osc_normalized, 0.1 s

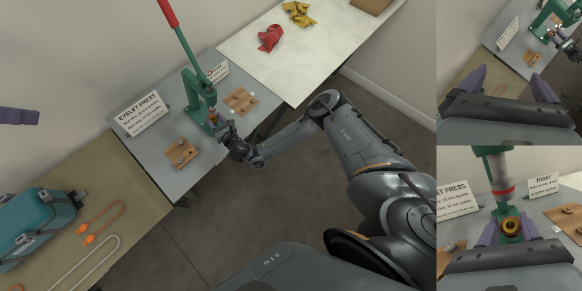R 559 -196 93, 97 3 -23, 3 -100 2, 47. L 571 249 470, 29 -31 -91, -72 -69 1, 94. Base. Camera 209 -27 751, 32 -18 -93, -48 -88 0

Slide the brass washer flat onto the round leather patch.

[0.000, 0.000, 0.000, 0.000, 0.000, 0.000, 0.43, 0.000, 0.000, 0.000, 0.000, 0.000, 0.000, -1.00, 0.000, 0.000, 0.000]
